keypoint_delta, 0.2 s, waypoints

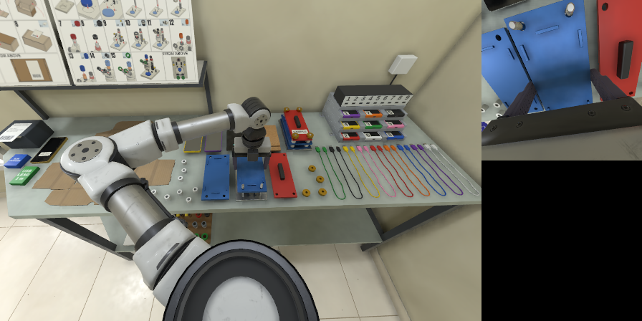R 34 506 400, -1 100 1, 100 1 3, 96. Base. Head 0 50. Camera 575, 0 77 64, 100 0 0

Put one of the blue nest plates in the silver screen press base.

R499542500512501501493497500 B500500500 E501500
